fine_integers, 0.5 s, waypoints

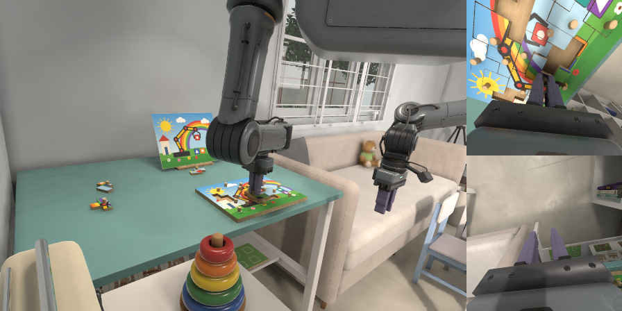R 290 -136 72, 0 0 -100, -81 59 0, 28. L 290 263 48, 0 0 -100, -32 -95 0, 11. Base. Camera -552 104 408, 92 27 -27, 30 -95 8
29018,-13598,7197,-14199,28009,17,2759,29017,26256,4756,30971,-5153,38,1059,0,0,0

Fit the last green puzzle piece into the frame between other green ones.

29025,-13558,7164,-14200,28008,21,2759,29079,26376,4372,30969,-5188,59,0,11,1,0
